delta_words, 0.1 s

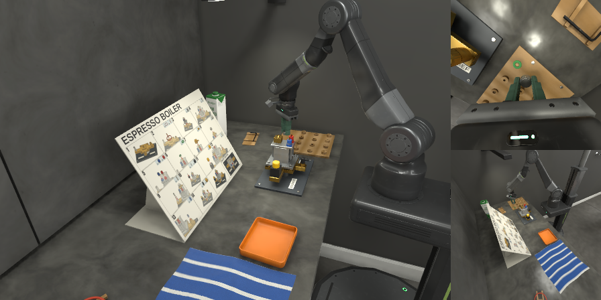R 250 586 1281, 0 100 0, -38 0 93, 23. Base. Camera 664, -2 46 89, 100 4 0

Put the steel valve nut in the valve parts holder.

R right 8 down 39 away 27 cw 13 close 23 B500500500
